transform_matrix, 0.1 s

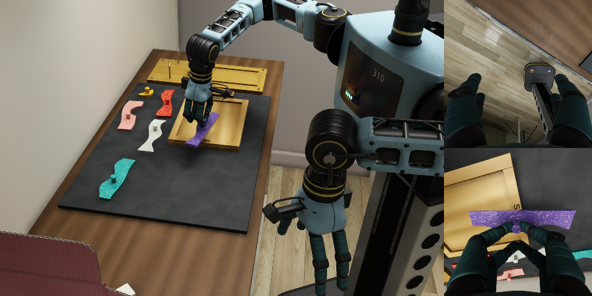R 392 -360 103, 5 -6 -100, 65 76 -2, 7, tips 19 -14 130, 19 9 131, -19 5 130, -19 -5 130. L 416 318 264, 0 0 -100, 0 -100 0, 112, tips 19 66 131, 19 -66 131, -19 -66 131, -19 66 131. Base. Camera 748 773 858, -29 -76 -58, -94 34 2
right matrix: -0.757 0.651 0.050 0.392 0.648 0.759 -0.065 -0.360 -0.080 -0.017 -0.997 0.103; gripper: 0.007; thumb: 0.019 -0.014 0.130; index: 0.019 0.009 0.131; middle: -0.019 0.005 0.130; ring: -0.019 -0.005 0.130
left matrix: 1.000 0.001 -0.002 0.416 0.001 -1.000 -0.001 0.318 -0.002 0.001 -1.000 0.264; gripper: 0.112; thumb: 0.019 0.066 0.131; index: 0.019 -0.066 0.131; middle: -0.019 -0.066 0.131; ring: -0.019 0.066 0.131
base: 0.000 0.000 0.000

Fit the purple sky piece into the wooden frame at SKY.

right matrix: -0.313 0.950 -0.003 0.373 0.947 0.311 -0.083 -0.375 -0.078 -0.029 -0.997 0.103; gripper: 0.000; thumb: 0.019 -0.003 0.126; index: 0.019 -0.008 0.122; middle: -0.019 -0.010 0.122; ring: -0.019 0.010 0.122
left matrix: 1.000 0.001 -0.002 0.416 0.001 -1.000 0.000 0.318 -0.002 0.000 -1.000 0.264
